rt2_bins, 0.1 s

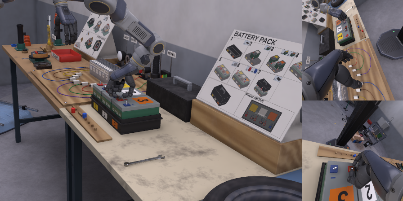R 477 -223 107, 0 0 -100, -86 51 0, 7, tips 17 31 106, 18 63 108, 6 43 74, -10 40 66, -21 39 60. L 420 270 251, -7 25 -97, -25 93 26, 85, tips 15 3 124, 21 -97 125, 4 -97 125, -12 -98 122, -27 -94 107. Base. Camera -90 -1344 534, 50 80 -32, 86 -51 6

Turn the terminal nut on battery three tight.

0 128 128 127 128 128 150 236 128 128 128 128 128 128 128 128 128 128 128 128 128 128 128 128 128 128 128 128 128 29 128 128 128 128 128 128 128 128 128 128 128 128 128 128 128 128 128 128
